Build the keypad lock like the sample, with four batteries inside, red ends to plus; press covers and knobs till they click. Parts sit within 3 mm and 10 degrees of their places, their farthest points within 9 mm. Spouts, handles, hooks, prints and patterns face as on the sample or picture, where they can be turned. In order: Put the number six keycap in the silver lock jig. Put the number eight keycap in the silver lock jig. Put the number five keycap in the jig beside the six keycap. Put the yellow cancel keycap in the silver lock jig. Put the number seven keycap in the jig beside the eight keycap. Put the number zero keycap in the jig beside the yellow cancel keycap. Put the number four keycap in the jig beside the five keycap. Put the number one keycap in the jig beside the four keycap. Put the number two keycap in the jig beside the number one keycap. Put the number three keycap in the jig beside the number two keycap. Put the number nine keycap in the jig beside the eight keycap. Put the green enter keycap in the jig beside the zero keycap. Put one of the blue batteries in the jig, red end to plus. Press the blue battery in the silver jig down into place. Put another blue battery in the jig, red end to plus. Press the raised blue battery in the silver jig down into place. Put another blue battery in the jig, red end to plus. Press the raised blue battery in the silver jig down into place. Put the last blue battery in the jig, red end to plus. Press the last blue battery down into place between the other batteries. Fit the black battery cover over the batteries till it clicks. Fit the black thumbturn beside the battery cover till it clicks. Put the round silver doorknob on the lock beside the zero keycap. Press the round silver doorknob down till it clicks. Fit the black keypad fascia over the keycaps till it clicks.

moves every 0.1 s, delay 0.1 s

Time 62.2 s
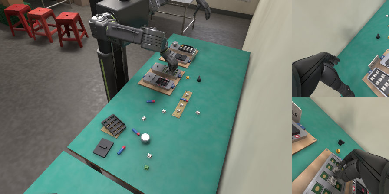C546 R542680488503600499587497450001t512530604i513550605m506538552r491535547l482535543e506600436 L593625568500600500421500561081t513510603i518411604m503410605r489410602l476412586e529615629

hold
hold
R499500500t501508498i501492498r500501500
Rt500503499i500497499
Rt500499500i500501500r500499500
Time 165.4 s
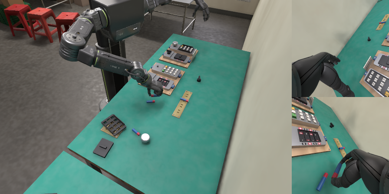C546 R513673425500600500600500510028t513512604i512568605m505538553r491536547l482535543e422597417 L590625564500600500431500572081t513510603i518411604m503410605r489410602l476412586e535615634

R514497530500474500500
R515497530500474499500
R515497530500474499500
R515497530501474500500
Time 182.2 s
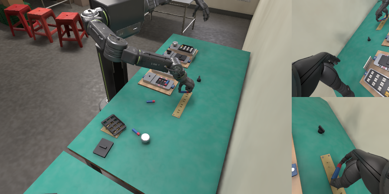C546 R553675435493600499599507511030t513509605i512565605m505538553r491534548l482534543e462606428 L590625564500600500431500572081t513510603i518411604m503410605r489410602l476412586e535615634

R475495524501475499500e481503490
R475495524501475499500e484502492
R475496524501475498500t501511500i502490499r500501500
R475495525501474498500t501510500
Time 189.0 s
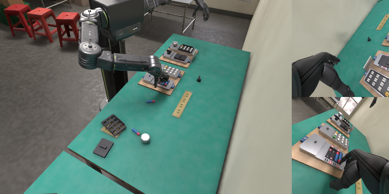C546 R518674445495600495572507569038t512505605i512575606m505536562r492534555l482533550e433608418 L590625564500600500431500572081t513510603i518411604m503410605r489410602l476412586e535615634

R483502473502524498500
R483502474501524498500
R483503473501524497500
R484504474501524497500
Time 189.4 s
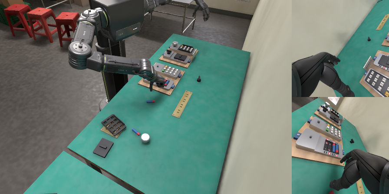C546 R513675436496600498588504548038t512505605i512575606m505536562r492534555l482533550e423608417 L590625564500600500431500572081t513510603i518411604m503410605r489410602l476412586e535615634

R484505474501524497500e476497501
R484507475501523497500e479496501
R485510476501522498500e480500502
R488516482500517498500e488503501
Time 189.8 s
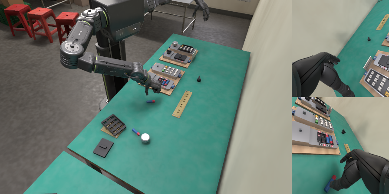C546 R508676428499600500597501524038t512505605i512575606m505536562r492534555l482533550e416607418 L590625564500600500431500572081t513510603i518411604m503410605r489410602l476412586e535615634

R493520490e496507501
R496517496
hold
hold
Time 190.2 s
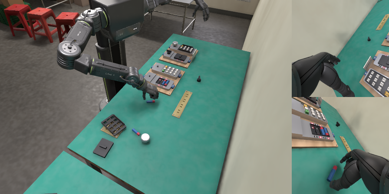C546 R506682424500600500599500512038t512505605i512575606m505536562r492534555l482533550e415609418 L590625564500600500431500572081t513510603i518411604m503410605r489410602l476412586e535615634

hold
hold
R499505501
R500511501
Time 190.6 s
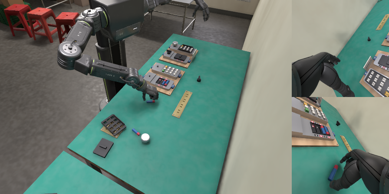C546 R506682425500600500599500512038t512505605i512575606m505536562r492534555l482533550e415609418 L590625564500600500431500572081t513510603i518411604m503410605r489410602l476412586e535615634

R500514501
R499513501
R499509501
hold
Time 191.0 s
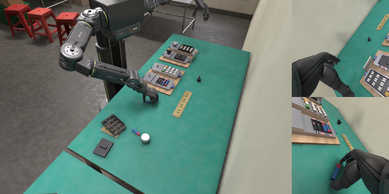C546 R506686425500600500599500512038t512505605i512575606m505536562r492534555l482533550e416611418 L590625564500600500431500572081t513510603i518411604m503410605r489410602l476412586e535615634

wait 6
R499500501
hold
hold
hold
Rt500504500i500495500
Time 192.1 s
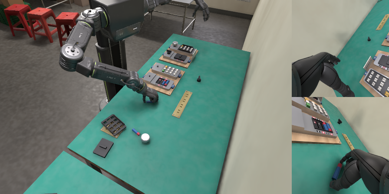C546 R506687425500600500599500512038t512505605i512575606m505536562r492534555l482533550e416611418 L590625564500600500431500572081t513510603i518411604m503410605r489410602l476412586e535615634

Ri500491500
Rt500504500i500496500
Rt500503500i500496500
Rt500503500
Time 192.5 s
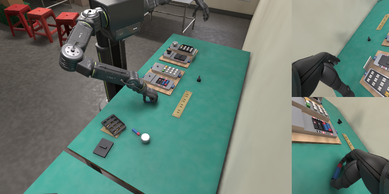C546 R506687425500600500599500512031t512508605i512568606m505536562r492534555l482533550e416611418 L590625564500600500431500572081t513510603i518411604m503410605r489410602l476412586e535615634

Rt500499500i500499500
Rt501504500i501496500
Rt501509499i501491499m500500498r500500498l500500498
Rt501513499i501488498m500500497
Rr500500497
R499494500t500514498i501487498m500500497l501500498
R499484501500499500500r500500498
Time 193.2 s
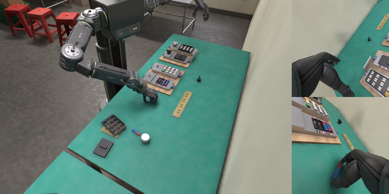C546 R506687425500600500599500512029t513510605i513566605m505536559r492534553l482533548e416611418 L590625564500600500431500572081t513510603i518411604m503410605r489410602l476412586e535615634

R501476506500494500500m500500497r500500498l501500498
R504474516500487500500
R507477525500481500500t501512499i501488499m500500497r500500498l500500498
R510482532500477500500
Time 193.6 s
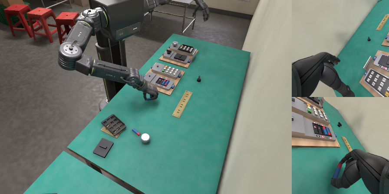C546 R507681427500600500598500520028t512510604i513566605m505536556r492534551l483533546e416609418 L590625564500600500431500572081t513510603i518411604m503410605r489410602l476412586e535615634

R511485536501475500500m500500498r500500498l500500498
R511488538501475500500i501488498m500501498l500501499e522499499
R511490539501475500500t501511499i501489498r499501498e523498499
R511491538500475500500m500501499
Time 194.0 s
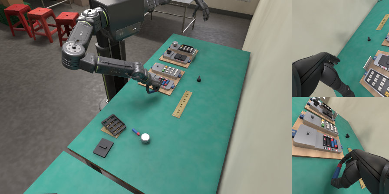C546 R511676438500600500589500545029t512510604i513566605m505537553r492534549l482534544e422608417 L590625564500600500431500572081t513510603i518411604m503410605r489410602l476412586e535615634

R511491539500475500500i501490499l500501499
R511491539500475500500
R511492539501475500500
R511493539501475500500t501512499i501488498r500501499
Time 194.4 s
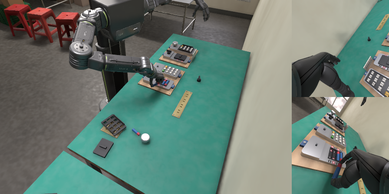C546 R514674449500600500576500565029t513510604i513566605m505538553r491535547l482535543e429608417 L590625564500600500431500572081t513510603i518411604m503410605r489410602l476412586e535615634

R511496538501476500500
R511500537500476499500
R508508530500481499500
R505516520500487499500e520509506
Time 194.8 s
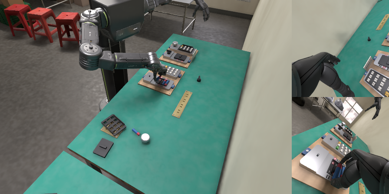C546 R518673462500600500554500584029t513510604i513566605m505538553r491536547l482535543e441611419 L590625564500600500431500572081t513510603i518411604m503410605r489410602l476412586e535615634

R501518510
hold
hold
hold
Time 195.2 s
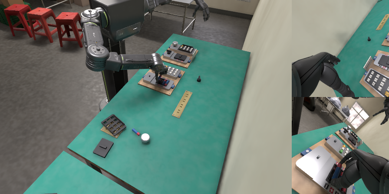C546 R519678466500600500547500589029t513510604i513566605m505538553r491536547l482535543e444613420 L590625564500600500431500572081t513510603i518411604m503410605r489410602l476412586e535615634

hold
R499500500
hold
R499500500
R499501500500501501500
R499503500
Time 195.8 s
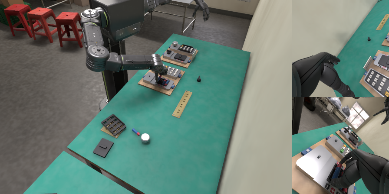C546 R519678466500600500547500589029t513510604i513566605m505538553r491536547l482535543e444613421 L590625564500600500431500572081t513510603i518411604m503410605r489410602l476412586e535615634

R499505500
R499506500
R499506500
R499505500
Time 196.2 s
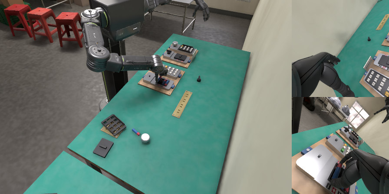C546 R519680466499600500547500588029t513510604i513566605m505538553r491536547l482535543e444614421 L590625564500600500431500572081t513510603i518411604m503410605r489410602l476412586e535615634

hold
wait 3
R499500501t500506500i500494500
Rt500501500i500499500
Rt500499500i500501500
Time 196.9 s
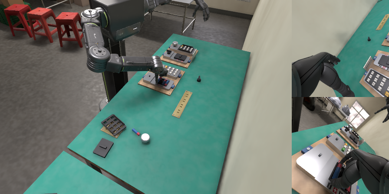C546 R520681466499600500547500588031t513508605i513567605m505538553r491536547l482535543e445615421 L590625564500600500431500572081t513510603i518411604m503410605r489410602l476412586e535615634

Rt500499500i500502500
Rt500498500i500502500
R499498500499500500500t500497500i500503500
R499493500498500501500t500496500i500504500
R498489499496500501500t500498500m500499502r500500501l500500501
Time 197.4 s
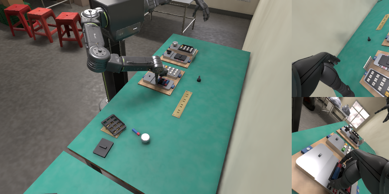C546 R520681466499600499547501588036t513505605i513571605m505538553r491536547l482535543e445614421 L590625564500600500431500572081t513510603i518411604m503410605r489410602l476412586e535615634

R495487494495500502500t501500500i500502500m500500505r500499503l500499503
R492488488495500502500t500501500m500500505r500498506l500498505
R488492480495500503500m500500505r500499505l500499503
R486497477495500503500m500500505
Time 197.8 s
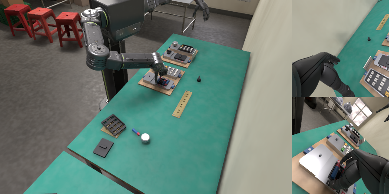C546 R518677464497600495547506588037t513505605i512572605m505537557r492534551l482533546e444612420 L590625564500600500431500572081t513510603i518411604m503410605r489410602l476412586e535615634

R488502481r500500503l501500501
R492506489m500500502r500500502
R496509495r500500502l500500501
R498510498l500500501
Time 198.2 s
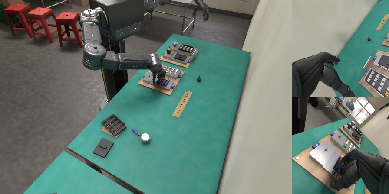C546 R515678458495599491547510588037t513505605i512573605m505537562r492534555l482533548e441611420 L590625564500600500431500572081t513510603i518411604m503410605r489410602l476412586e535615634

R499512499l500500501
R499512500l500500501
Rl500500501
hold
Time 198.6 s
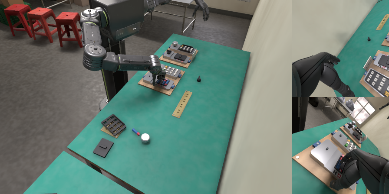C546 R515680459496600492547509588036t513505605i512572605m505537562r492534555l482533549e441612420 L590625564500600500431500572081t513510603i518411604m503410605r489410602l476412586e535615634

hold
R498509498
hold
hold
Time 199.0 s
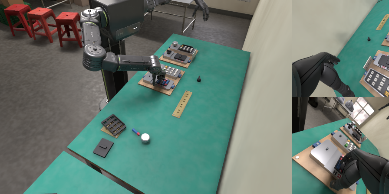C546 R515680459496600493547508588036t513505605i512572605m505537562r492534555l482533549e441612420 L590625564500600500431500572081t513510603i518411604m503410605r489410602l476412586e535615634

R499504498t500499500i501503501e503495500
R499497498m500500501
R499487499i501503501
R498478497498503501500
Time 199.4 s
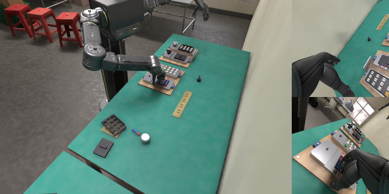C546 R515679458495600492547509588038t512505605i513575606m505537562r492534555l482533550e441611419 L590625564500600500431500572081t513510603i518411604m503410605r489410602l476412586e535615634

R495475487499509500500
R489479474500516500500i500499500
R486487463501521499500
R485493459501524499500e465491495
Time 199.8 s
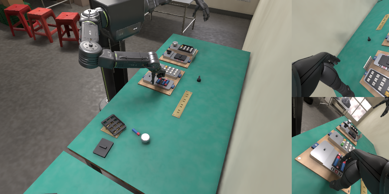C546 R514673453494600492556510582039t513504605i513575606m505537563r492534555l482533550e437608418 L590625564500600500431500572081t513510603i518411604m503410605r489410602l476412586e535615634

R486497458501525499500
R486499458501526499500
R486500459501526499500
R485500459500526499500
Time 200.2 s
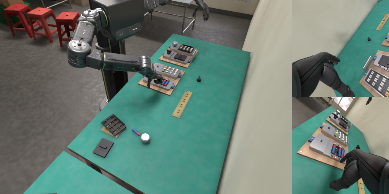C546 R509672440494600495576508564039t513504605i513575606m505537563r492534555l482533550e427606417 L590625564500600500431500572081t513510603i518411604m503410605r489410602l476412586e535615634

R485501458500526499500
R485501458500526499500
R485501458500526498500
R485501459500526498500e480495502
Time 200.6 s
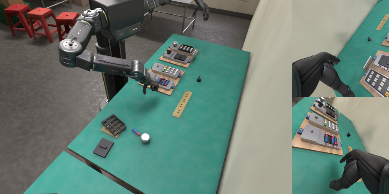C546 R505672426494600498593507537039t513504605i513575606m505537563r492534555l482533550e416605418 L590625564500600500431500572081t513510603i518411604m503410605r489410602l476412586e535615634

R485501459500525498500
R486501459500525498500
R486501459500526498500
R486501459500526499500
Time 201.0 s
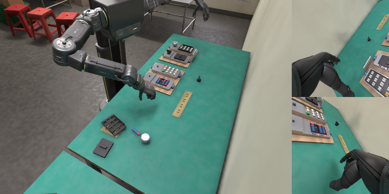C546 R500673413495600500599505510039t513504605i513575606m505537563r492534555l482533550e410604418 L590625564500600500431500572081t513510603i518411604m503410605r489410602l476412586e535615634

R485501459500526499500
R485501459499526499500
R485501459499526498500
R486501459499526498500
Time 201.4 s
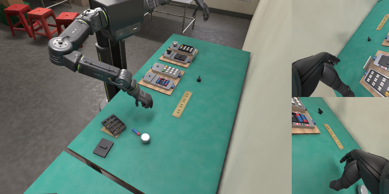C546 R496673400497600501598504481039t513504605i513575606m505537563r492534555l482533550e406604419 L590625564500600500431500572081t513510603i518411604m503410605r489410602l476412586e535615634

R485501459499526498500
R485501459499525499500e499498500
R485501459499525499500
R486503460499525499500
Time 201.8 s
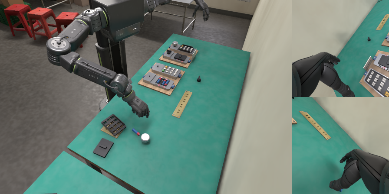C546 R492674386498600501589502455039t513504605i513575606m505537563r492534555l482533550e405604419 L590625564500600500431500572081t513510603i518411604m503410605r489410602l476412586e535615634

R486508461499524499500
R487515463498522499500
R490521473498516499500
R494524485
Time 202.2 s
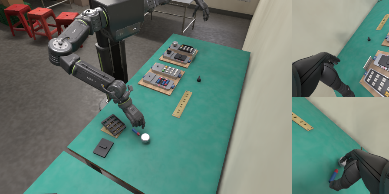C546 R488678375500600501576501435039t513504605i513575606m505537563r492534555l482533550e407606419 L590625564500600500431500572081t513510603i518411604m503410605r489410602l476412586e535615634

R497519494
hold
R499504500
hold
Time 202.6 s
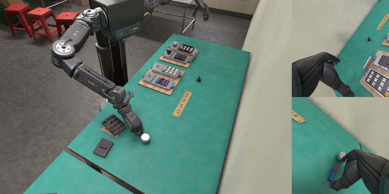C546 R487682373500600500574500432039t513504605i513575606m505537563r492534555l482533550e408608419 L590625564500600500431500572081t513510603i518411604m503410605r489410602l476412586e535615634

hold
hold
R500505501
R500510501
R500513501
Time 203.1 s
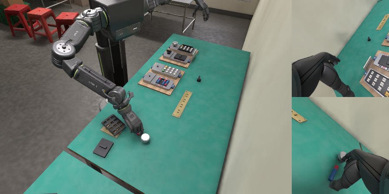C546 R487684373500600500574500432039t513504605i513574606m505537563r492534555l482533550e409609419 L590625564500600500431500572081t513510603i518411604m503410605r489410602l476412586e535615634

R499512501i499500499
R499510501
hold
Ri500502500
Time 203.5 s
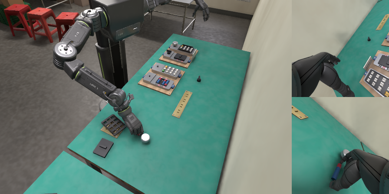C546 R487687373500600500574500432038t513504605i512573605m505537563r492534555l482533550e409610419 L590625564500600500431500572081t513510603i518411604m503410605r489410602l476412586e535615634

hold
hold
R500500500i500502500
Rt500502500i500498500
Rt500504500i500495500
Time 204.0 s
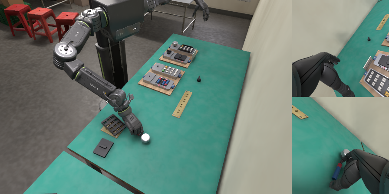C546 R487687373500600500574500432038t513504605i512574605m505537563r492534555l482533550e410610419 L590625564500600500431500572081t513510603i518411604m503410605r489410602l476412586e535615634

Rt500504500
Rt500504500i500495500
Rt500504500i500496500
Rt500504500
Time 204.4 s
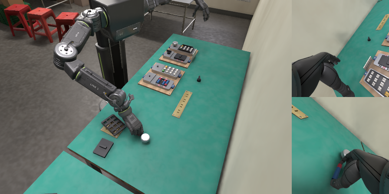C546 R488687373500600500574500432031t512509605i512568605m505537563r492534555l482533550e410610419 L590625564500600500431500572081t513510603i518411604m503410605r489410602l476412586e535615634

Rt500503500i500497500m500500499
Rt501507499i501492499m500500498r500500498l501500499
Rt501512499i502487498m500500497l501500498
Rm500500497r500500497
R499497501t500513499i501487499m500500497l501500498
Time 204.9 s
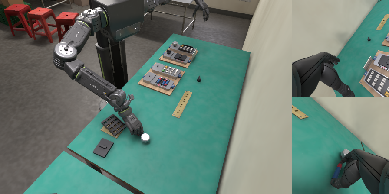C546 R488687373500600500574500432029t513510604i513566605m505537560r492534554l482533548e410610419 L590625564500600500431500572081t513510603i518411604m503410605r489410602l476412586e535615634

R499489501500501500500m500500497r500500498l500500498
R500479503501502500500i501487498r500500498e496488500
R506475517501507500500t501513499m500500497r500500498l500500498
R512475533501513500500
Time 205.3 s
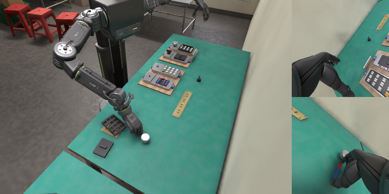C546 R488684374500600500573500431029t512510605i513566605m505537557r492534551l482533546e409608419 L590625564500600500431500572081t513510603i518411604m503410605r489410602l476412586e535615634

R518481547500519500500t502512499i501489499m500500498r500500498l500501498
R520485553499522500500m500500498r500500498
R522489557499524500500t501512499r500501498
R522491558499525500500m500501498l500501499e529503496
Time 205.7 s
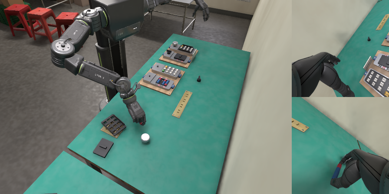C546 R493678388499600500558501419029t513509605i513566606m505537554r492534549l482534544e410607418 L590625564500600500431500572081t513510603i518411604m503410605r489410602l476412586e535615634

R523493559500525499500i500490498e537503496
R523493559500525499500e547499497
R523494560500525500500t500511499r500501499e556487498
R523494561501525500500t500512499e571467503 Le501501500
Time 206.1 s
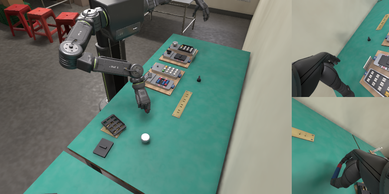C546 R501676406500600500534500406030t513509605i512566605m505538552r492535548l482535543e423607417 L590625564500600500431500572081t513510603i518411604m503410605r489410602l476412586e535615634

R522494560501525500500i501489499e585449513
R521493559500526501500i502489499r499501499e590441524
R520493557499526501500t500513499e589443535
R519493556499526502500e584453544
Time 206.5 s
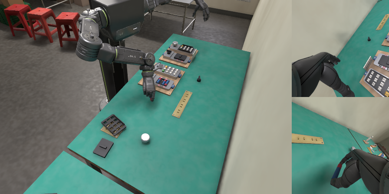C546 R508674423501600501511501401030t513510605i512566605m505538552r492536547l482535543e442596420 L590625564500600500431500572081t513510603i518411604m503410605r489410602l476412586e535615634

R520493556500526501500e576462550
R521493557500526501500i501487498e569470555
R521494559500526500500e562477558
R522495559500526500500t501513498e555485558
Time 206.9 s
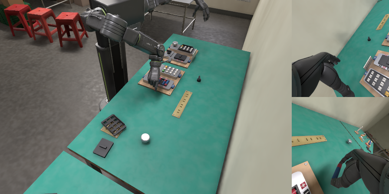C546 R514673441500600500484500401029t513510605i513566605m505538552r491536547l482535543e467582434 L590625564500600500431500572081t513510603i518411604m503410605r489410602l476412586e535615634

R520500557501523500500e547494555
R518506552501519500500e539502549
R512514537501513500500e528512533
R507519520t501512499i501488499e517517517
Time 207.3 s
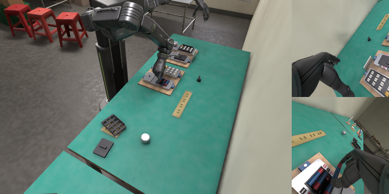C546 R522673460500600500457500410029t513510604i513566605m505538552r491536547l482535543e485580454 L590625564500600500431500572081t513510603i518411604m503410605r489410602l476412586e535615634

R502516508e509516506
R500510502t501511499
Ri501489498
hold
